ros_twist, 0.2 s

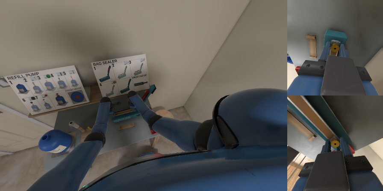R 577 -110 111, 0 0 -100, 86 -52 0, 33. L 592 100 111, 0 0 -100, 100 -7 0, 32. Base. Camera 100 -26 968, 56 -21 -80, -35 -94 0

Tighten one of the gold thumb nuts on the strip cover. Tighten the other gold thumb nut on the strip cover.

right_twist: {linear: {x: 0.000, y: 0.000, z: 0.000}, angular: {x: 0.00, y: 0.00, z: 0.00}}
right_gripper: {position: 0.016}
left_twist: {linear: {x: 0.000, y: 0.000, z: 0.000}, angular: {x: 0.00, y: 0.00, z: 0.00}}
left_gripper: {position: 0.018}
cmd_vel: {linear: {x: 0.000, y: 0.000}, angular: {z: 0.00}}
